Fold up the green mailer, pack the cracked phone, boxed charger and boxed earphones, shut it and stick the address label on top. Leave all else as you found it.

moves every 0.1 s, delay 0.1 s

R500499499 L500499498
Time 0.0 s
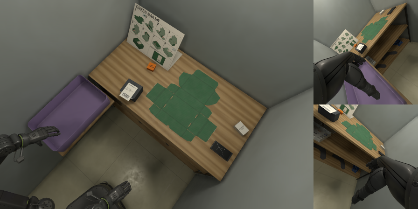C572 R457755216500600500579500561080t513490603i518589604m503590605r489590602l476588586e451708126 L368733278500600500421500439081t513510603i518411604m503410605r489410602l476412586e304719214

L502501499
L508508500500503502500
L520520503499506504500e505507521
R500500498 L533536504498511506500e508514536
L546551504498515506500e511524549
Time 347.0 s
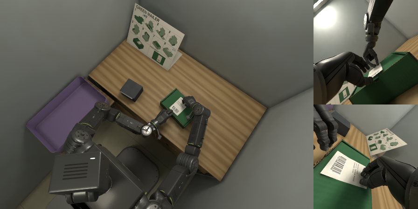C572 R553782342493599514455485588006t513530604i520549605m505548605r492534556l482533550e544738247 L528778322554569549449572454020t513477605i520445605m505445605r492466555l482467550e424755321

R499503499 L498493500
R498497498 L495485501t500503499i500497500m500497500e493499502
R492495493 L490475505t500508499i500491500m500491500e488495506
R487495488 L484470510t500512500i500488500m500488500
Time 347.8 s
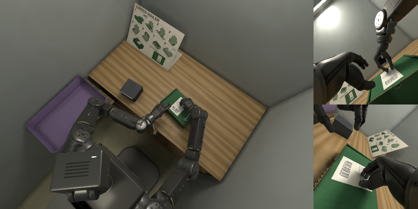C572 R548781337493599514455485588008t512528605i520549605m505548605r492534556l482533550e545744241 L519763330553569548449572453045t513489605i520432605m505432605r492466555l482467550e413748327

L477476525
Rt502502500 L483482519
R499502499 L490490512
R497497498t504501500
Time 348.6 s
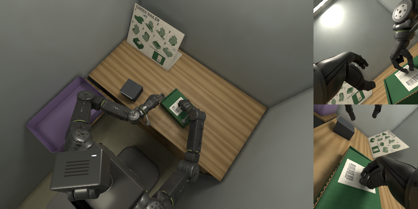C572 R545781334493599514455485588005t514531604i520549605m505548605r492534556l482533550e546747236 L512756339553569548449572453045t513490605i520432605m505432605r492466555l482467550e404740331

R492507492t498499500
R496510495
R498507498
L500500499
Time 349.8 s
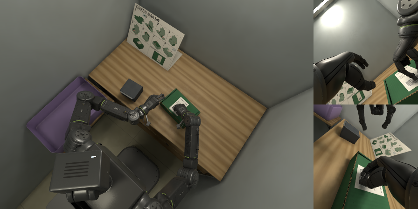C572 R538782328493599514455485588006t513530605i520549605m505548605r492534556l482533550e545751230 L512755338553569548449572453045t513490605i520432605m505432605r492466555l482467550e405740331

R498507498t499500500
R499505498
R499499499
R501489499t501494501i500503500m500504500
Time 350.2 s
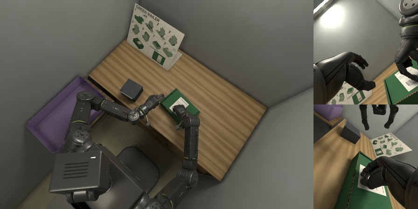C572 R538782327493599514455485588004t512532604i520549605m505548605r492534556l482533550e545752229 L512755338553569548449572453045t513490605i520432605m505432605r492466555l482467550e405740331

R508472496t501487501i500509500m500509500
R518455491t501484500i500514500m500514500
R528448485t500484500i500516500m500516500
R534450481e531472490
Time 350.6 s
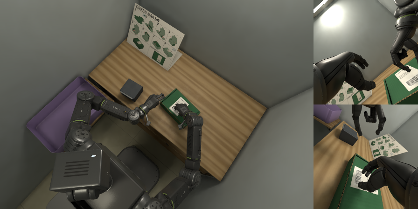C572 R543770325493599514455485588033t513516605i520562606m506562605r492534556l482533550e550748228 L512756339553569548449572453045t513490605i520432605m505432605r492466555l482467550e405740331

R531460483e532470488
R524471486e527472489
R513483491e516482493
hold
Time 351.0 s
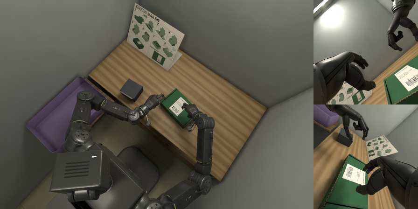C572 R552759321493599514455484588045t512510605i520568605m506568605r492534556l482533550e559739224 L512756338553569548449572453045t513490605i520432605m505432605r492466555l482467550e405740331

R501497498
hold
hold
hold
hold
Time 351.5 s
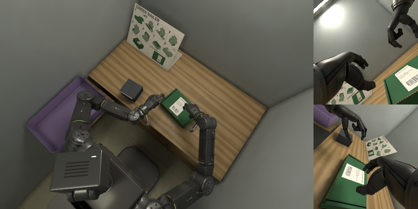C572 R552759320493599514455485588045t512510605i520568605m506568605r492534556l482533550e560738224 L512756338553569548449572453045t513490605i520432605m505432605r492466555l482467550e405740331

hold
L499499498
L499499497
hold
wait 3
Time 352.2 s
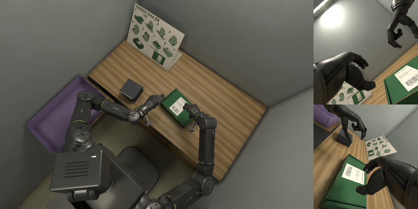C572 R552759320493599514455485588045t512510605i520568605m506568605r492534556l482533550e560738224 L512755338553569548449572453045t513490605i520432605m505432605r492466555l482467550e405740331

hold
hold
hold
hold
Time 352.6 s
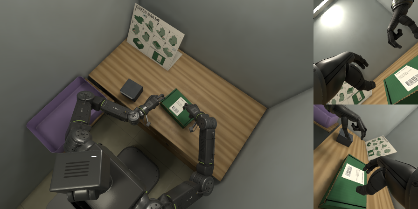C572 R552759320493599514455485588045t512510605i520568605m506568605r492534556l482533550e560738224 L512755338553569548449572453045t513490605i520432605m505432605r492466555l482467550e405740331

hold
hold
hold
hold
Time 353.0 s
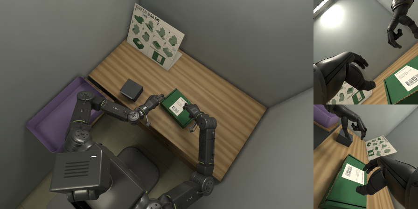C572 R552759320493599514455485588045t512510605i520568605m506568605r492534556l482533550e560738224 L512755338553569548449572453045t513490605i520432605m505432605r492466555l482467550e405740331

done
